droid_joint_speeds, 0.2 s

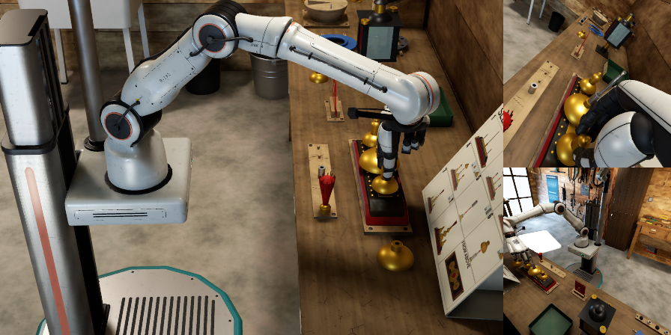R joints 24 38 69 4 102 -143, 661 -126 127, 0 0 -100, 17 99 0, 19, tips 21 46 177, 34 85 179, 9 86 179, -14 57 94, -30 56 85. Torso joints 440. Base. Camera 325 -1452 1040, 1 82 -57, 100 -2 -1

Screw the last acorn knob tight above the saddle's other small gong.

[0.03, -0.13, 0.20, 0.20, -0.29, 0.34, 0.99, 0.005, 0.075, -0.023, -0.005, -0.037, -0.013, 0.000, -0.032, -0.017, 0.000, -0.003, -0.018, 0.001, -0.002, -0.019, 0.000, 0.000, 0.000, 0.00]
